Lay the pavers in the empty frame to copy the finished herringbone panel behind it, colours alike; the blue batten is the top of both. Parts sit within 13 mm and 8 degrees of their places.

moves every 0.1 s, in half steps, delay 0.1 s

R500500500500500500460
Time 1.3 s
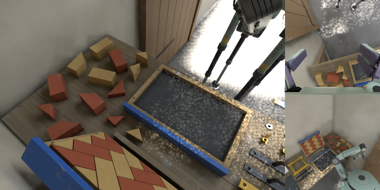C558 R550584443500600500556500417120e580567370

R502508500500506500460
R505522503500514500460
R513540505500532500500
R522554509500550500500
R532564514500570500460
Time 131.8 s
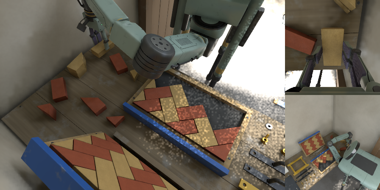C558 R453630406500600500422500563050e507583335

R568450443500484500500e572482455
R583470431500480500500e589490443
R592488424499480498500e600504438
R597496420499480498500e609512439
R597500422499480498500e615518446
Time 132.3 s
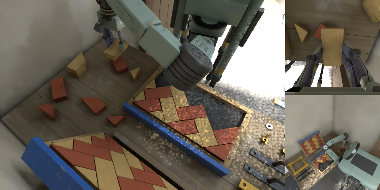C558 R475622388499600500413499549050e531582320

R599500420499478498500e621526452
R600500417499478498500e626534459
R599500419499480498500e631536470
R599500420499480498500e653516493
R599500420499478498500e669506513
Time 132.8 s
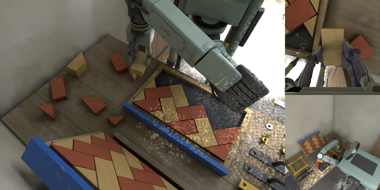C558 R501623367499600500405499532050e567590311

R597498420499478498500e669500534
R595500423499480498500e665500554
R597500422499480498500e660500572
R595498421499480498500e646496587
R595498421499478498500e631494598
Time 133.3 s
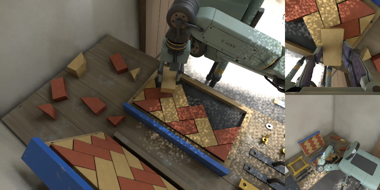C558 R527623346500600500401499513050e611591326

R597498420500478500500e614494607
R597500420498480501500e594494607
R599502419498480499500e575492602
R588510427499480498500e553502576
R576518435499482498500e537496566
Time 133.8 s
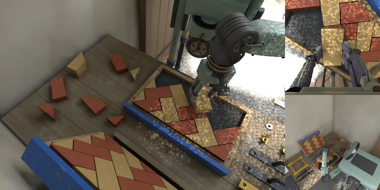C558 R553624325499600501400499494050e635590352

R558522449499488498500e525496549
R539516469498492499500e515504527
R520510483e507508508
Re503502503
hold
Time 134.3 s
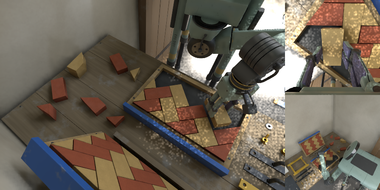C558 R562628317500600500401500487050e639591359

R499498498
hold
R500502500
R500510500
R500518500
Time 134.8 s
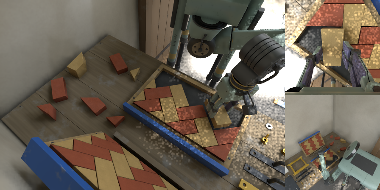C558 R562629317500600500401500487050e639591359

R500522500
R500522500
R498516499
R497512497
R497510497
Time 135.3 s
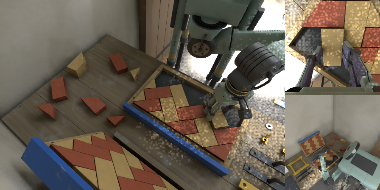C558 R562634317500600500401500487050e639594359

R499506498
R500502500
R500500500
R500500500
hold
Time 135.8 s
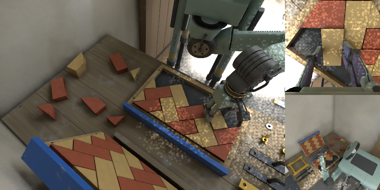C558 R562636316500600500401500487050e639594358

hold
R500500500500500500514
hold
hold
hold
hold
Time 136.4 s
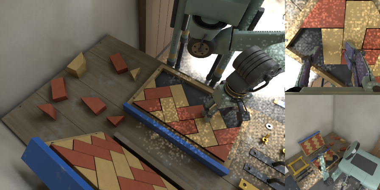C558 R562636316500600500401500487064e639594358

hold
R500498500
R500490500
R498478501
R496464501
R492456500500498500500
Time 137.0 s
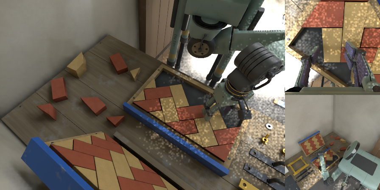C558 R561631316500600500401500487064e638592358

R474466504500494500500
R450482509500492500500
R424494511500488500500e457464457
R400498516502484499500e444478427
R384500519501480502500e425474418
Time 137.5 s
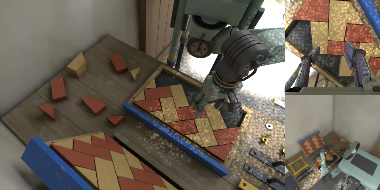C558 R545626319501600500403500478064e629584348

R378500519501480502500e412482412
R376500519500480500500e401498403
R374500520501480502500e388514401
R378502519501478502500e386506420
R378500519501478502500e379508433
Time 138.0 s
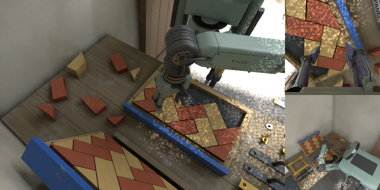C558 R512626324501600500409501459064e601582324

R374500520499480502500e373500447
R374502520499480502500e371512454
R376500519501480502500e372504470
R377502517500480500500e378490489
R376502517498480501500e380482503
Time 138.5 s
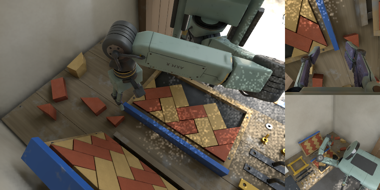C558 R479626329501600500418501443064e566582314

R378502519499480502500e384486510
R394508516499482502500
R413512510499484502500
R439514506501490502500
R465510502501494502500
